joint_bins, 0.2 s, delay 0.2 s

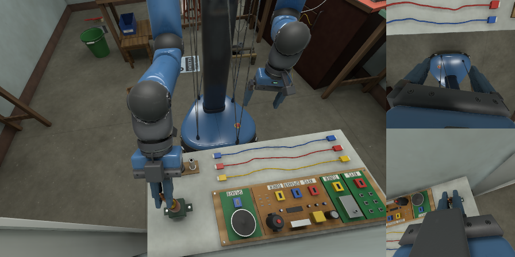R joints 5 18 96 0 -75 0, 674 -268 224, 64 -5 -77, -9 -100 -1, 13. L joints -25 -5 120 4 -109 -165, 378 62 146, 7 -11 -99, -20 -98 9, 94. Torso joints 726. Base. Camera 750 -182 637, -52 0 -85, 10 99 -7

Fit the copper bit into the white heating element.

128 126 123 128 135 128 0 128 128 128 128 128 128 255 128 128 128 128
